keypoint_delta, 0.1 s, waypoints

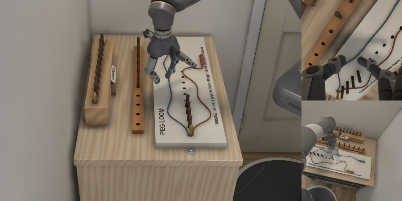R 67 943 1339, 4 100 2, 80 -4 59, 27, tips 0 -26 176, 30 123 159, 0 24 178, -30 124 158. Base. Camera 1862, 2 62 78, 100 -2 0

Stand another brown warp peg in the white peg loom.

R421504559488499494495502499t500499499i500502498m500500500r500500500 B500500501
